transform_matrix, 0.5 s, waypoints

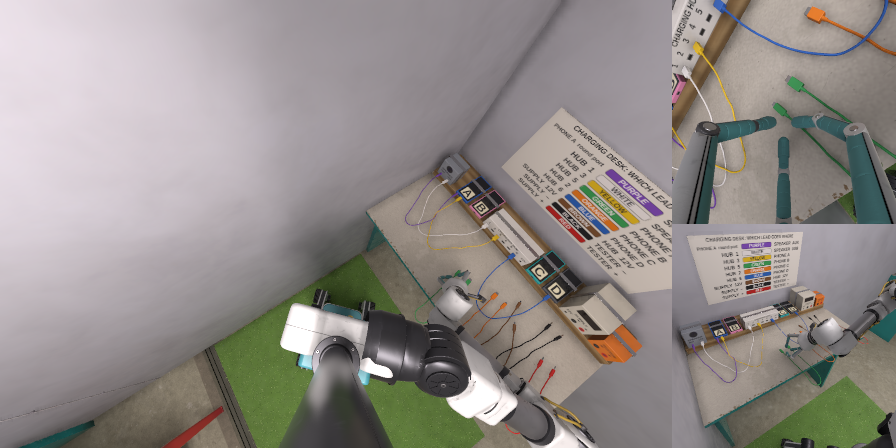R 322 -407 62, 48 -30 -83, -70 44 -56, 23, tips 0 -18 200, 15 9 200, -16 8 200. Base. Camera 27 3 1142, 35 9 -93, 24 -97 -1
matrix: -0.530 -0.701 0.477 0.322 -0.848 0.438 -0.299 -0.407 0.001 -0.563 -0.826 0.062; gripper: 0.023; thumb: 0.000 -0.018 0.200; index: 0.015 0.009 0.200; middle: -0.016 0.008 0.200
base: 0.000 0.000 0.000

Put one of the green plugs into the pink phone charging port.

matrix: -0.571 -0.683 0.455 0.361 -0.821 0.472 -0.322 -0.431 0.005 -0.558 -0.830 0.025; middle: -0.016 0.009 0.200
